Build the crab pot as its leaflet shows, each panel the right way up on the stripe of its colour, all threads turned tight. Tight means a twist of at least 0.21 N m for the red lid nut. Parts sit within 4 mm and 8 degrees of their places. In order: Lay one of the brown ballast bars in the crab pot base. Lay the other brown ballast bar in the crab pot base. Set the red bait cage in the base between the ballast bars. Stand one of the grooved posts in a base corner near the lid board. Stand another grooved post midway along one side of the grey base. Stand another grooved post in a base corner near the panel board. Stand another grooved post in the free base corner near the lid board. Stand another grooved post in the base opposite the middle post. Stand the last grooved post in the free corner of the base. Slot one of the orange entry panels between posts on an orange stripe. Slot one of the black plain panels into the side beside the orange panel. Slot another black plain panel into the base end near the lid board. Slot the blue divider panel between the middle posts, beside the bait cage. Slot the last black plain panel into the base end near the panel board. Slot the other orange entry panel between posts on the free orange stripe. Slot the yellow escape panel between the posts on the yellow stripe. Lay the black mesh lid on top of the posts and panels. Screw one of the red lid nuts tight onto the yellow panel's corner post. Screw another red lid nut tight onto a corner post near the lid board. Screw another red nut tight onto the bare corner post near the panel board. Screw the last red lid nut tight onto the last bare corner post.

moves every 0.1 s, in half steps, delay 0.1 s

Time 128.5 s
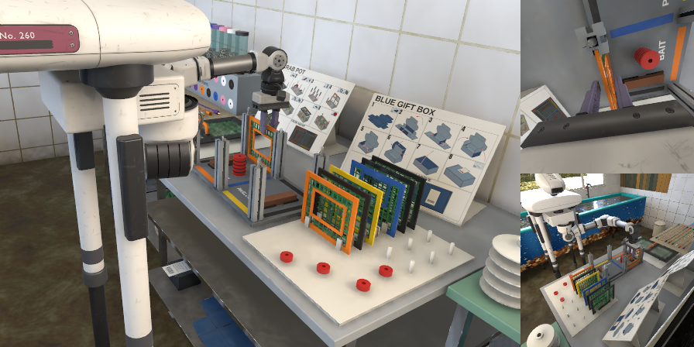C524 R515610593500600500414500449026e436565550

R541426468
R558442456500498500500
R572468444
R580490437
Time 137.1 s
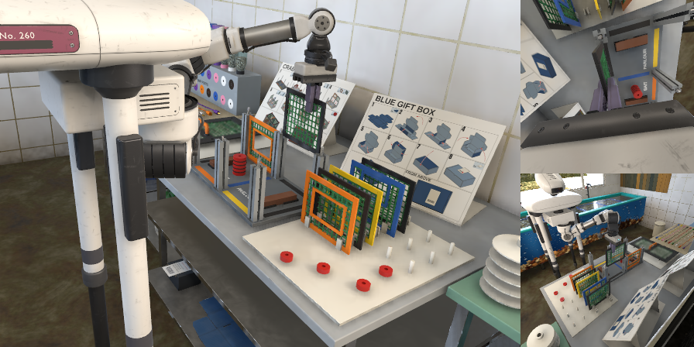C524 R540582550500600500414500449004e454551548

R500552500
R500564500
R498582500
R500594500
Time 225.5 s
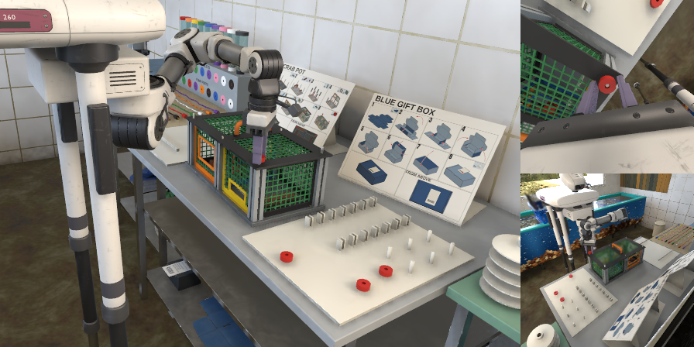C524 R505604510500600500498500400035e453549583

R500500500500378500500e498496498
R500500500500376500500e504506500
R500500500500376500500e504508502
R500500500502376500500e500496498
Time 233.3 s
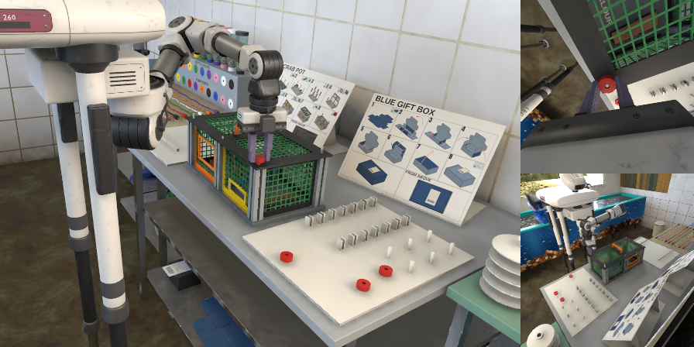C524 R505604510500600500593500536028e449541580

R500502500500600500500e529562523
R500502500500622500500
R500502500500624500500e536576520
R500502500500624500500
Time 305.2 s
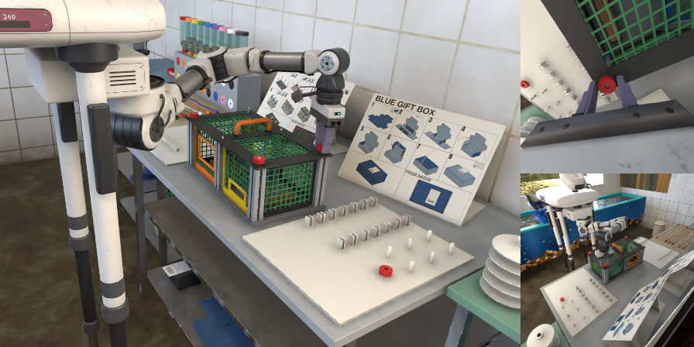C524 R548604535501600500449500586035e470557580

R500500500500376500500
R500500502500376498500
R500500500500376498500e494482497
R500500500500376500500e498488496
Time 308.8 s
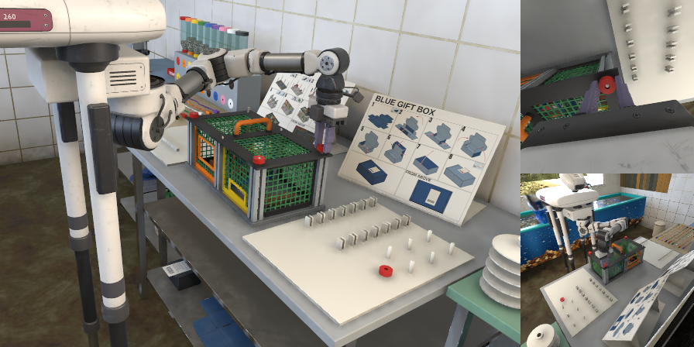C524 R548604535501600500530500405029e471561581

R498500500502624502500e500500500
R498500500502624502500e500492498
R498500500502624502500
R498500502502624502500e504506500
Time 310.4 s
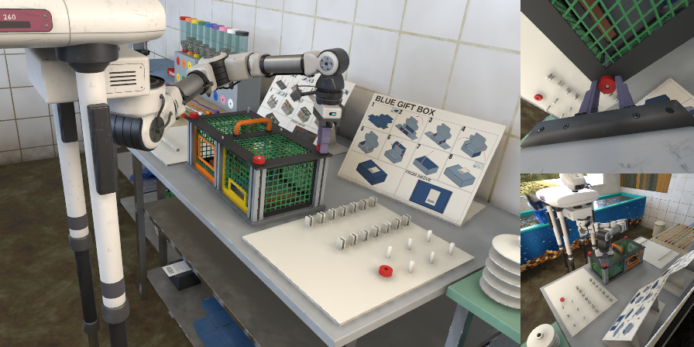C524 R548604535500600500511500599029e472566581

hold
R500500500
R500500500500492500500
R500500500500450500500
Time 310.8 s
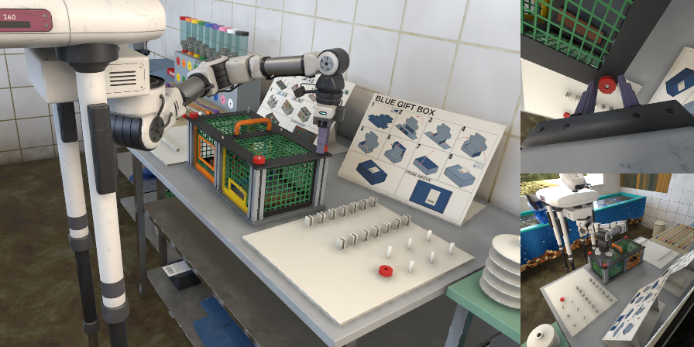C524 R548604536500600500532499595035e473566581

R500500500500406500500
R500498500500382500500
R500498500500376500500e490468497
R500500500500376500500
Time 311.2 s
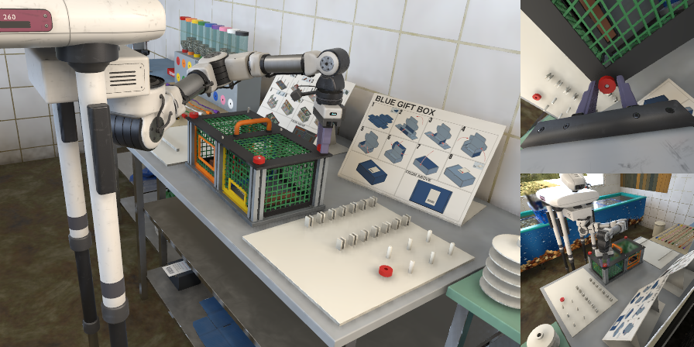C524 R548604535500600500467500594035e471561580

R500500500500376498500
R500500500500376498500
R500500500500376500500
R500500500498376500500
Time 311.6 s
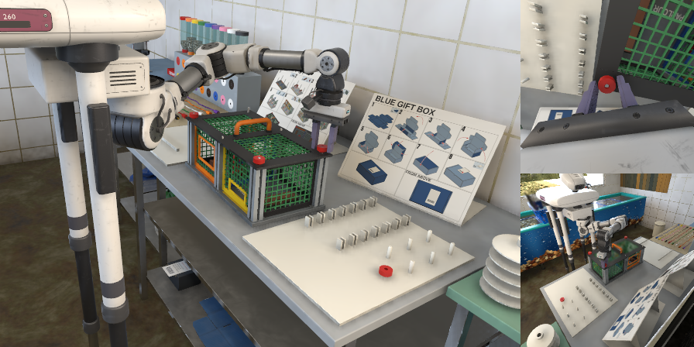C524 R548604535500600501405500532035e470555579

R500500500500378498500
R500500502500378498500e498488496
R500498500500376500500
R500500500498376500500e502508502
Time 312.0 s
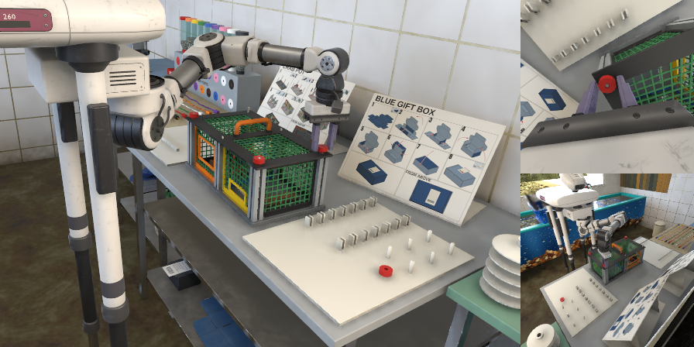C524 R548604536500600500415501447035e468550578

R500500500500376500500
R500502500500376498500e500510504
R500500500500376498500e500504502
R500500500500376500500e500500500
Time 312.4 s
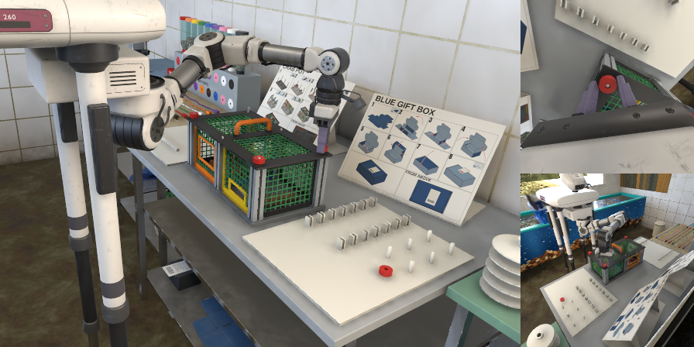C524 R548604536501600500489500401035e468552578

R500500500500376500500e502498498
R500500498500378500500e500496498
R500500500500378500500e500504502
R500500500500376500500
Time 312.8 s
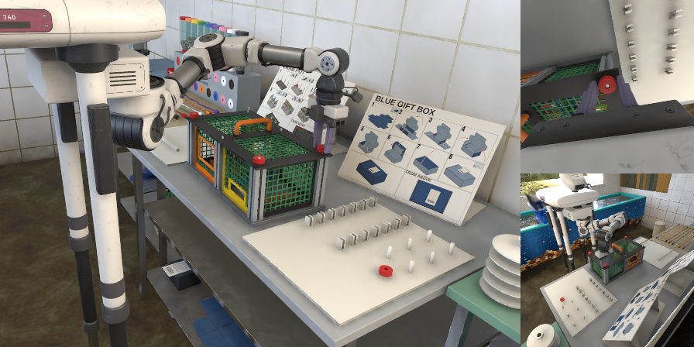C524 R548604535500600500571500429035e469551578

R500500500500376500500e500504502
R498498500500376500500e498502502
R500500500500376498500
R500500500500376500500e495482494
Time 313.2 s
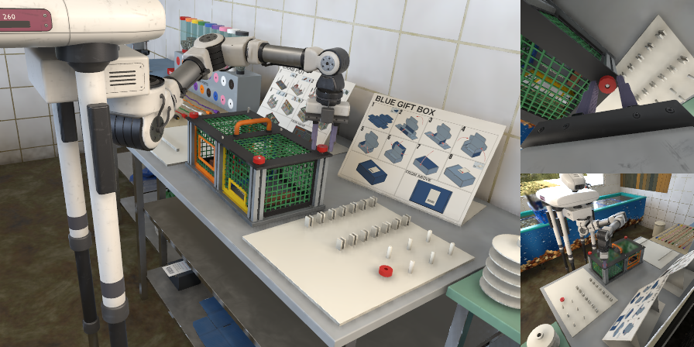C524 R548604536500600500599500511035e468549578

R500500500500384500486e500498498
R500500500500426500500
R500500500500472500500
hold
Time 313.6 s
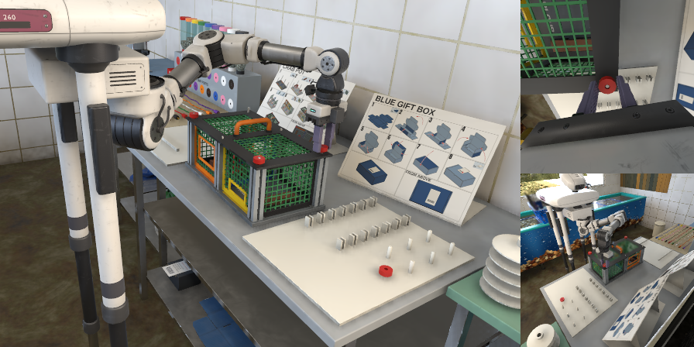C524 R548604536500600500571500570029e468549577

hold
hold
R500498500500500500490
R500498500500508500500
R500498500500546500500
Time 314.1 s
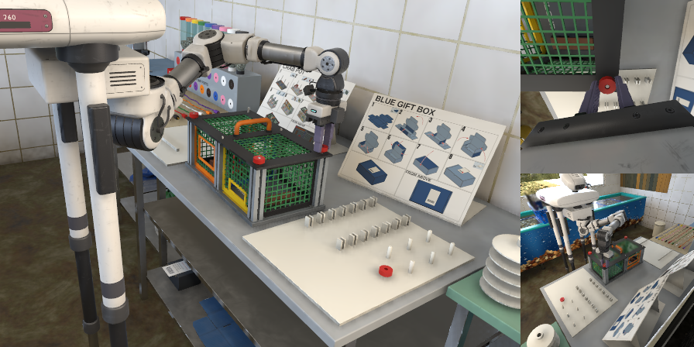C524 R548604536500600500572500569028e468549577

R500498500500588500500
R500500500500610500500e509538511
R500500500500614500500
R500498500500616500500
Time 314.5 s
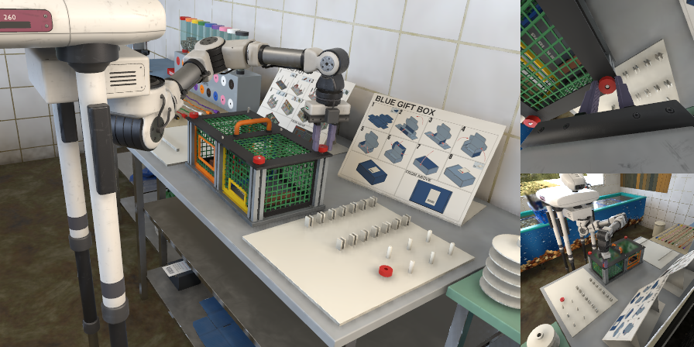C524 R548604536500600500600499505028e469555579

R500498500500616500500
R500498500500614500500
R498498500500614500500
R498498500500616502500e504510502
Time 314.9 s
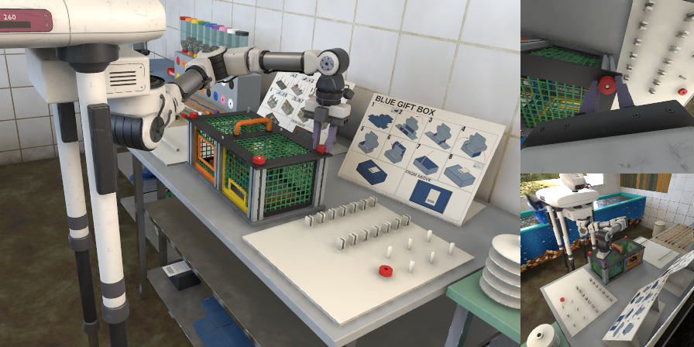C524 R548604536501600500571499429028e471561580

R498498500502616502500e500498500
R498498500502614500500
R498498500502614500500e498498500
R498498500502616502500e498490498
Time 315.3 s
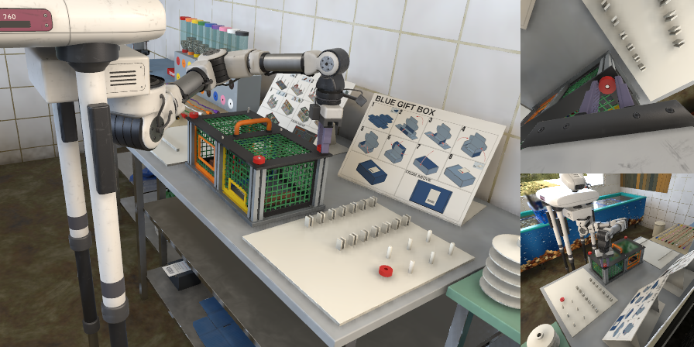C524 R549604535501600500495500400028e471562581

R498498500502616502500
R498498502502616502500e504506500
R498498502500614500500e498490498
R498498502500614500500
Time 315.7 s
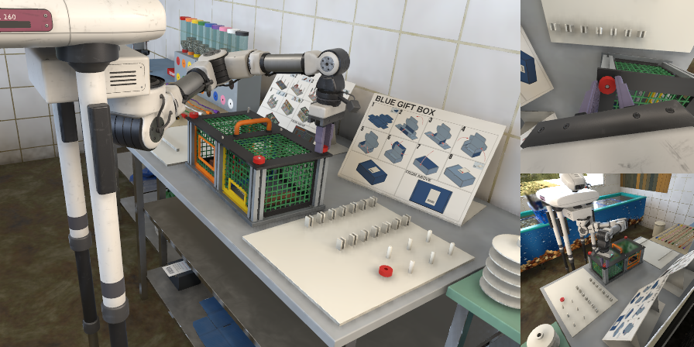C524 R548604535501600500422500437028e471561580

R498498502502614500500e500500500
R498498502502616500500e498490498
R498498502502616500500
R498498502502614500500
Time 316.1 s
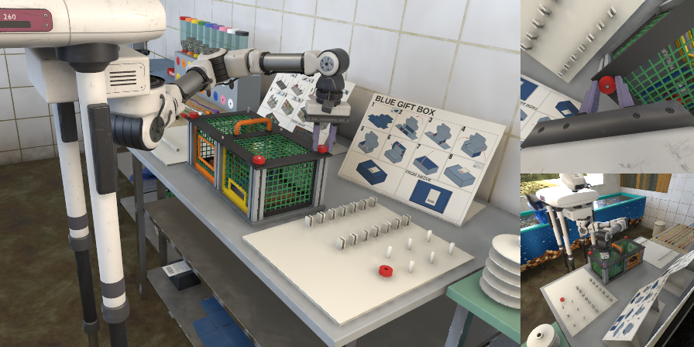C524 R548604535501600500401501515028e471561581

R500498502500614500500e500494498
R500498502500616500500
R500498502502616500500e502502500
R500498502502614500500e500498500
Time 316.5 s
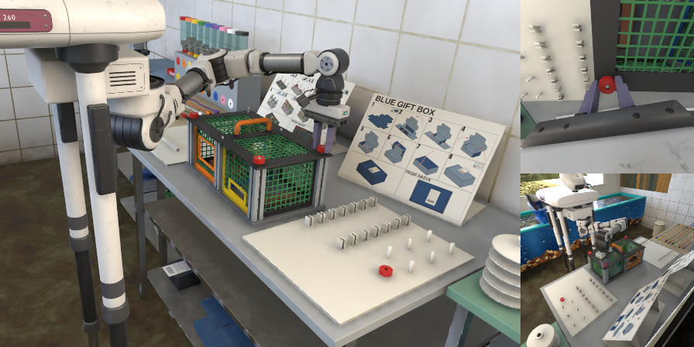C524 R548604535500600500445500583028e471562581

R500498502502614500500e498488498
R500498502502614500500
R500498502502608500510
R500498502502570500506
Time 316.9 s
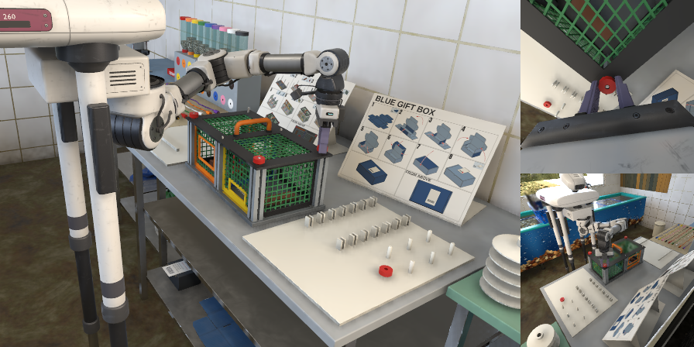C524 R548604535500600500529500596028e472563581

hold
hold
hold
R500500498500500500500
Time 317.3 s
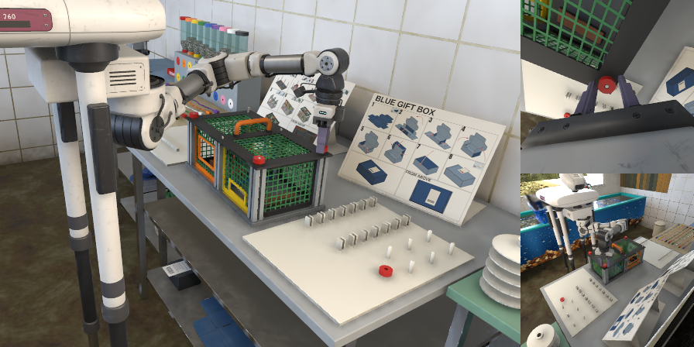C524 R548604536500600500534500594038e472564581

R500500498500492500500
R500500500500450500500
R500500500500406500500
R500500500500382500500
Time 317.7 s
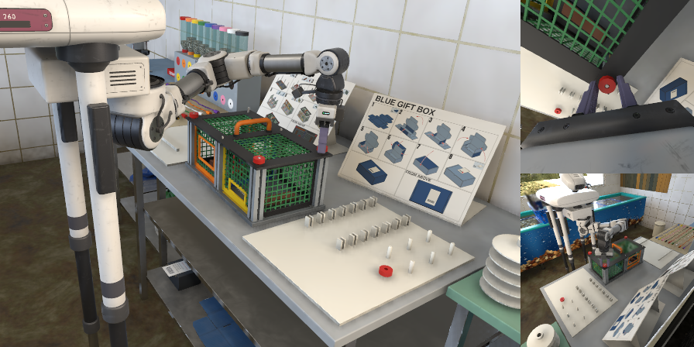C524 R548604536500600500500500600034e471562581

R500500500500376500500
R500500500500376500500e489464493
R502498500500376498500
R500498500500376498500
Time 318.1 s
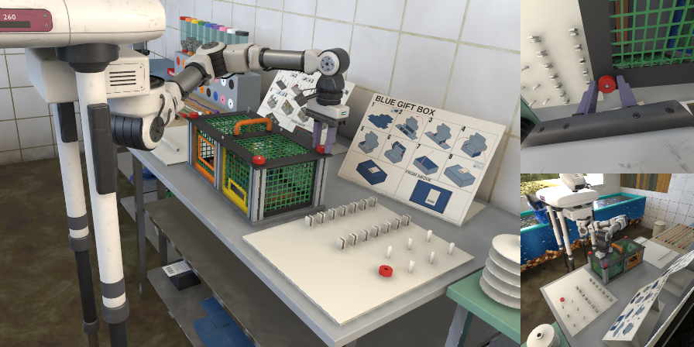C524 R548604535500600500422500562034e470555579

R500500500500376500500
R500500500500378500500e498490498
R500500500500378498500
R500502500498376498500e498508504
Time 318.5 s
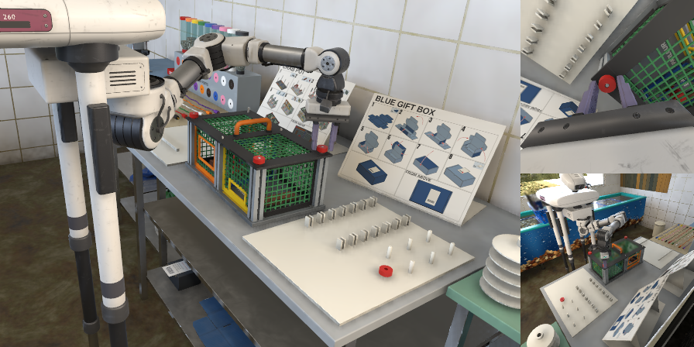C524 R548604535500600501402501479034e469550578

R500500500498376500500e500506502
R500500500500376500500e500502500
R500500500500376500500e500500500
R500500500500376500500e498494498
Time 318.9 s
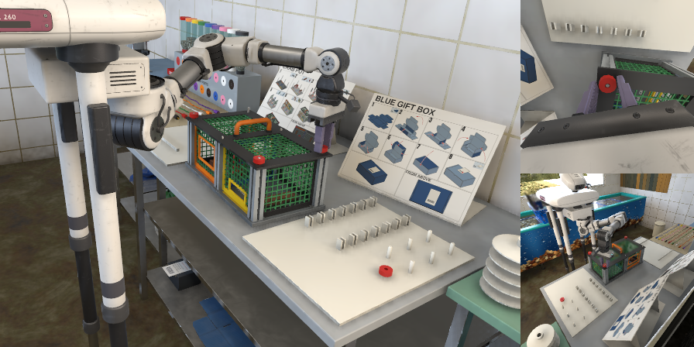C524 R548604535500600500456500410034e469551578

R500500500500376500500e500504502
R500500500500376500500
R500500500500376498500e500504502
R500498500500376500500e498500500
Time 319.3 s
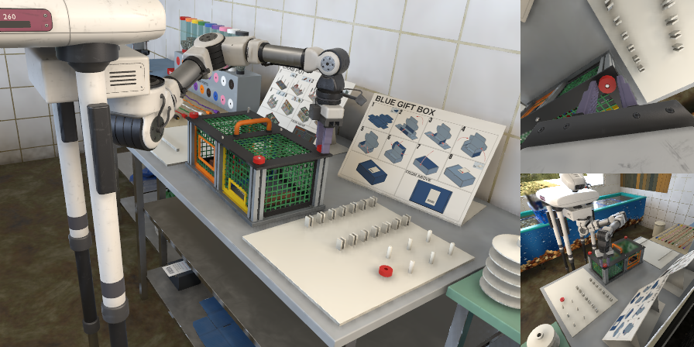C524 R548604535501600500553500415034e468551578

R500500500500378500500e500504502
R500500500500378500500e500500500
R500500500500376500500e498496500
R500500500500376500500e500502500
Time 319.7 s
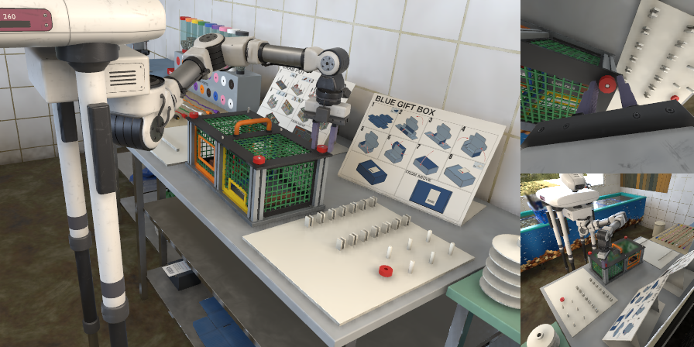C524 R548604536500600500597500477034e468551578

R500500500500376500500
R500500500500376500500
R500498500500384500487e493468489
R500500500500426500500
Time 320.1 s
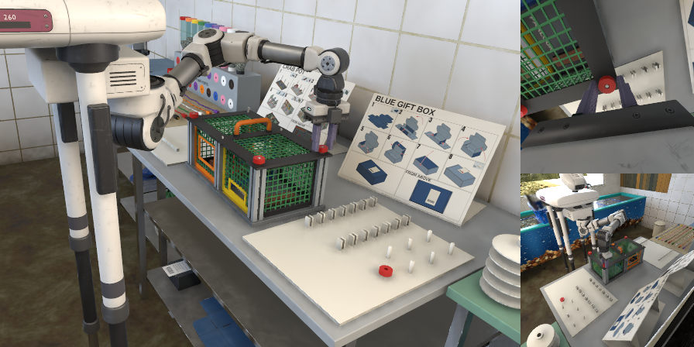C524 R548604535500600500580500560034e468546577

R500502500500472500500
R500500500
hold
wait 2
R500498500500500500490
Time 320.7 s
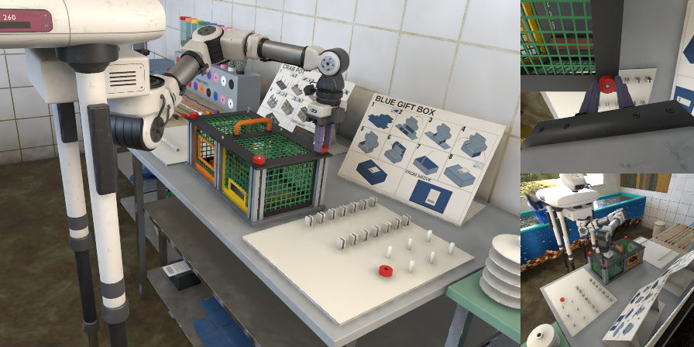C524 R548604535500600500572500570027e467546576

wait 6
R500496502500550500500
R500498502500600500500
R500498500500622500500
R500498500500622500500
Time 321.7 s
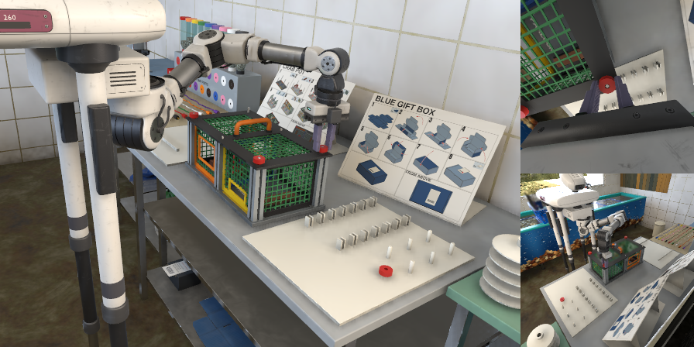C524 R548604536500600500598500520027e468550578

R500498500500622500500
R498498500500622500500e507538511
R498498500500624500500
R498498500500624500500
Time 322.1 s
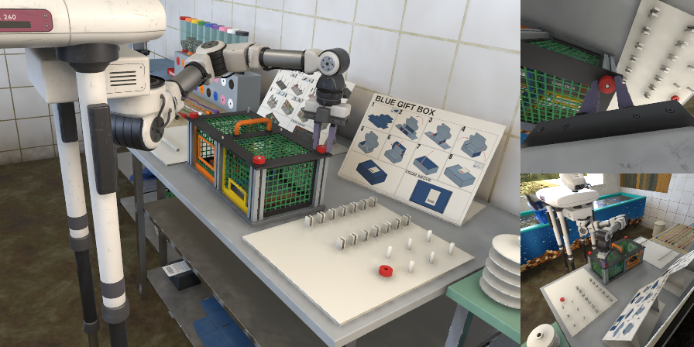C524 R548604536500600500570500428027e470558580

R498498500500624500500
R498498500500624500500e502504500
R498498500500624500500
R498498500500624500500
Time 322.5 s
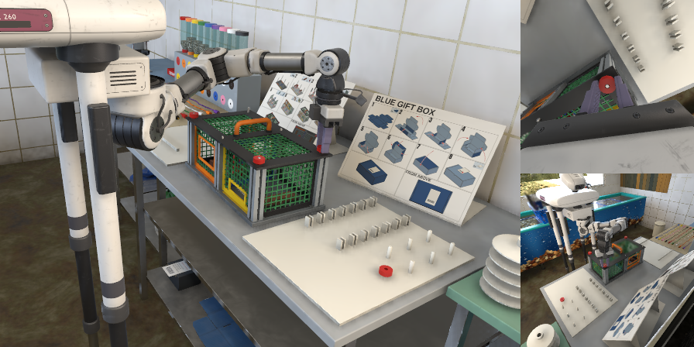C524 R548604535501600500488500401027e471561580

R498496502500624500500e498496500
R498496502500622502500e496488498
R498496502500622502500
R498496502500624502500e496494500
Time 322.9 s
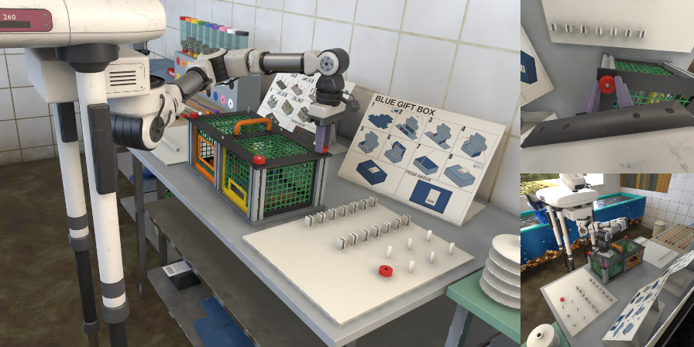C524 R548604535501600500421501438027e471562581

R498496502502624502500
R498496502502622502500e502502500
R498496502502622500500e498490498
R498496502502624500500
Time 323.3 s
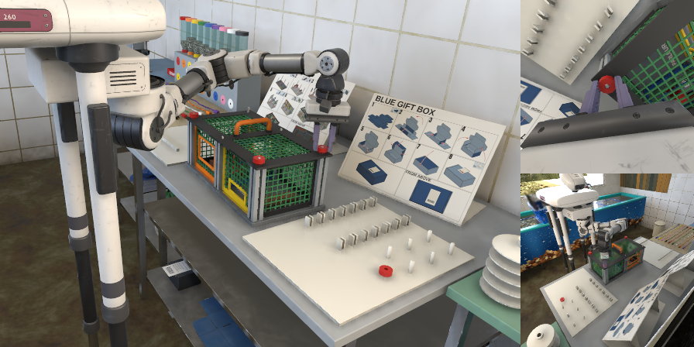C524 R548604535501600500403501522027e471561581

R498496502502624500500e504506500
R498496502502624500500e498490498
R500496502502624500500
R500496502502624500500e502504500
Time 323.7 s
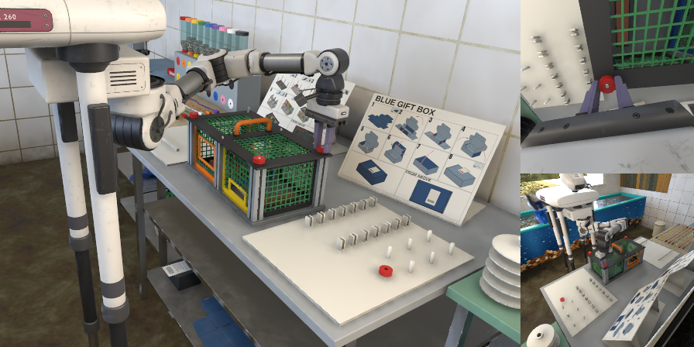C524 R548604535500600500457500590027e471562581

R500496502502622500500
R500496502502614500510
R500496502502574500508
R500496502502530500500
